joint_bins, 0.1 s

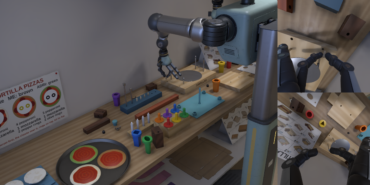R joints 140 55 -137 113 -76 23 10, 476 -355 322, 0 0 -100, -64 77 0, 28, tips 0 -24 129, 23 101 131, 0 22 131, -23 103 129. L joints 93 8 -121 72 -58 15 -8, 585 39 91, -3 -7 -100, 96 26 -5, 4, tips 0 12 144, 23 -96 135, 0 -10 147, -23 -96 135. Torso joints 870. Base. Camera -711 1346 949, 68 -56 -47, -66 -75 -8

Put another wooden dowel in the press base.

128 128 128 128 128 128 128 57 128 128 128 128 128 128 128 128 128 128 128 128 127 128 128 128 128 128 128 0 128 128 128 128 128 128 128 128 128 128 128 128 128 128 128 128
